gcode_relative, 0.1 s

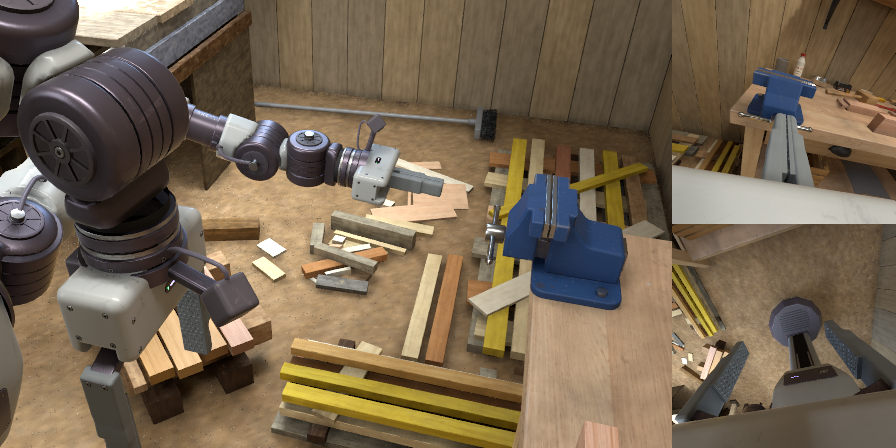R 376 28 1139, 0 0 -100, 0 -100 0, 104. L 524 619 995, 100 0 -9, 0 -100 0, 0. Camera 599 -269 1536, -23 79 -57, 96 28 0

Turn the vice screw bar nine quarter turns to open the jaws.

T2 G91 G1 X14.1 Y-2.6 Z-2.1 A0.0 B0.0 C0.0 S0.1
